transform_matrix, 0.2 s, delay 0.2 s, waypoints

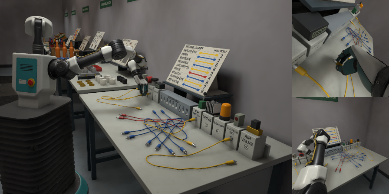R 382 -584 75, 0 1 -100, -64 -77 0, 10, tips 15 33 124, 24 58 125, 6 56 125, -10 43 56, -22 42 51. Base. Camera -1116 -961 522, 93 22 -29, 24 -97 3
matrix: 0.765 -0.644 -0.004 0.382 -0.644 -0.765 0.006 -0.584 -0.006 -0.002 -1.000 0.075; gripper: 0.010; thumb: 0.015 0.033 0.124; index: 0.024 0.058 0.125; middle: 0.006 0.056 0.125; ring: -0.010 0.043 0.056; little: -0.022 0.042 0.051
base: 0.000 0.000 0.000

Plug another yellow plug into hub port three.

matrix: 0.761 -0.649 -0.003 0.382 -0.649 -0.761 0.005 -0.582 -0.006 -0.002 -1.000 0.074; gripper: 0.000; thumb: 0.017 0.055 0.117; index: 0.022 0.048 0.121; middle: 0.005 0.046 0.120; little: -0.021 0.041 0.051
base: -0.017 -0.014 -0.075
